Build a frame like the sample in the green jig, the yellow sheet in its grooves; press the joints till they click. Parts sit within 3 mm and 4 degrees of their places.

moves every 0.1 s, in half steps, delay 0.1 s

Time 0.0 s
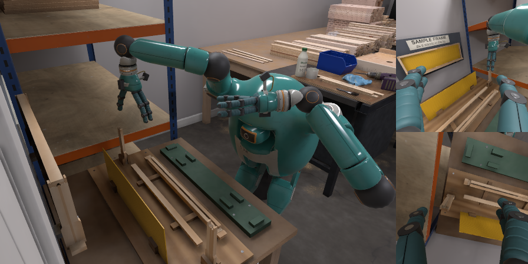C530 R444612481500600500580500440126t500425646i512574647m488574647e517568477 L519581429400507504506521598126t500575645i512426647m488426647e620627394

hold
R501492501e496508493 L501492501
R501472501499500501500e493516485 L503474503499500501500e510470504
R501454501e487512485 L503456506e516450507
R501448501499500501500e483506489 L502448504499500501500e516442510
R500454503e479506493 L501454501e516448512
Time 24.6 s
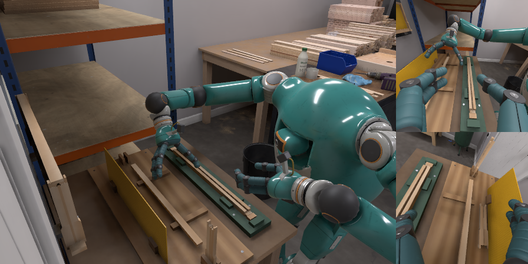C530 R487636425533572439438467429126t500411636i512588638m488588638e500615525 L535613394442524578580500560055t500537645i512465646m488465646e633632331

R480522481512462528500 L503494491506500506500
R480522481512462528500
R480520481512464528500
R480522481512464528500
R480522481510464527500
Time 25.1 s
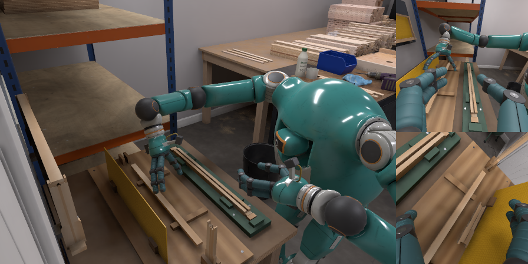C530 R481643420531586459477465409126t500411636i512588637m488588638e499609508 L536611391441517579580500560055t500537645i512465646m488465646e635637333

R480522481512464528500
R481520482511462529500
R483522481511462529500
R481522479512464528500
R481522479512464528500e513482457
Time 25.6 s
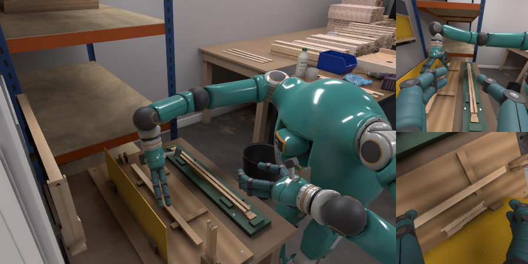C530 R475649415518596477519474405126t500411636i512588637m488588638e502605493 L536611391441517579580500560055t500537645i512465646m488465646e635636333

R481522482510464527500e512486464
R483522483510464527500e512494470 L500500500
R485518483508468524500e511496474
R487516488506474520500
R491510492506482514500
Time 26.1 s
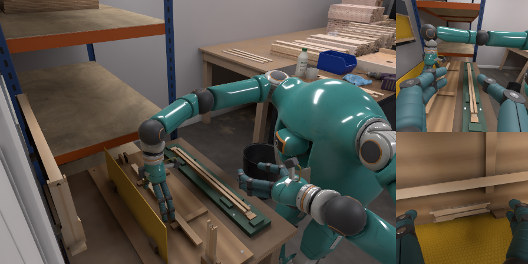C530 R470655410499599490554492416126t500411636i512588637m488588638e505602483 L536611391441517579580500560055t500537645i512465646m488465646e635637333

R496508496503490508500
R497502497502496504500
hold
hold
hold
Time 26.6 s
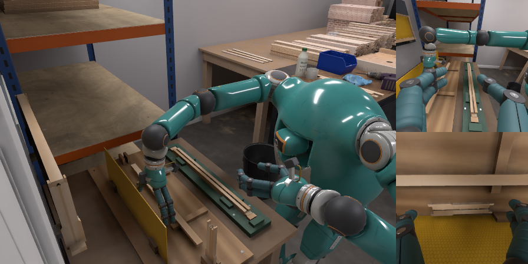C530 R469657409492599492562499421126t500411636i512588637m488588638e506602481 L536611391441517579580500560055t500537645i512465646m488465646e635637333

hold
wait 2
R497510494497500503500
R493520487496500504500
R488524486497500503500
R484522488
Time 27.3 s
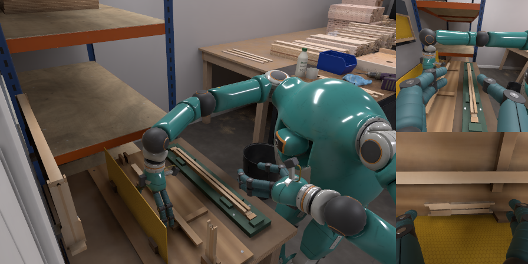C530 R468659408490599491562498421126t500411636i512588637m488588638e506603481 L536611391441517579580500560055t500537645i512465646m488465646e635637333

R486522489
R490520493
R494516497
R496514499
R499512499
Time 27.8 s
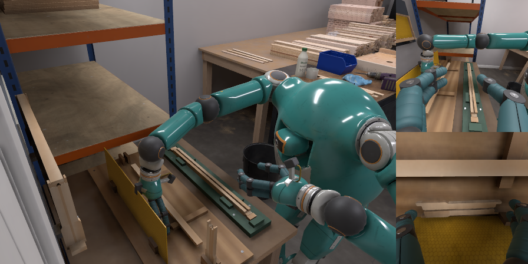C530 R465665406490599490562498421126t500411636i512588637m488588638e509605475 L536611391441517579580500560055t500537645i512465646m488465646e635637333

R501508499
hold
R500500500
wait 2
Rt500504503i500497503m500496503
Rt500512508i500489508m500488508
